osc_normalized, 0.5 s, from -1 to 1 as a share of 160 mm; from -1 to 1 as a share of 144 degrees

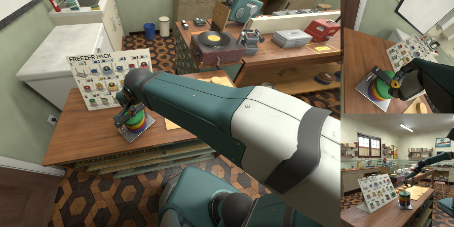R 169 490 1016, 0 0 -100, 24 97 0, 22, tips 15 29 124, 21 65 126, 4 65 125. Base. Head 30 56. Camera 2 208 1421, 49 28 -83, 49 -87 0

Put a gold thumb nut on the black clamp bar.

[-0.302, 0.306, 0.005, 0.000, 0.000, 0.042, 0.86, -0.003, -0.015, 0.005, -0.002, 0.006, -0.004, 0.000, 0.000, 0.000, 0.000, 0.000, 0.000, 0.000, 0.000]
